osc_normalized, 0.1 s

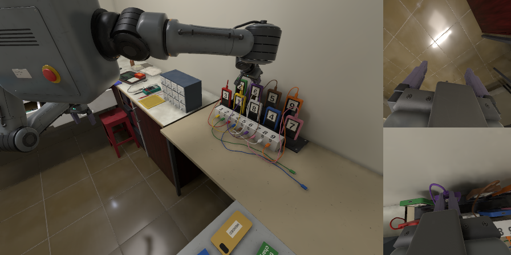R 516 -665 251, 53 -46 -71, -65 -76 0, 11. L 247 304 85, 0 0 -100, 0 -100 0, 94. Base. Camera -455 -502 672, 76 18 -62, 19 -98 -5

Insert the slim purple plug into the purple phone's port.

[0.001, 0.002, -0.018, 0.000, 0.000, 0.000, 1.00, 0.000, 0.000, 0.000, 0.000, 0.000, 0.000, -1.00, 0.000, 0.000, 0.000]
